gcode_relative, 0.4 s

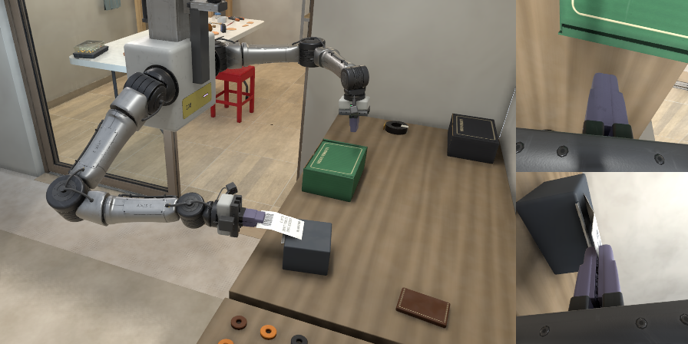R 499 -448 94, 98 20 0, 0 0 100, 0. L 618 133 135, 13 0 -99, -99 1 -13, 0. Base. Camera 814 -1299 739, -31 81 -49, 93 37 3

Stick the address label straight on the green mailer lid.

T1 G91 G1 X-10.7 Y73.9 Z26.4 A0.0 B0.0 C0.0 S0.2
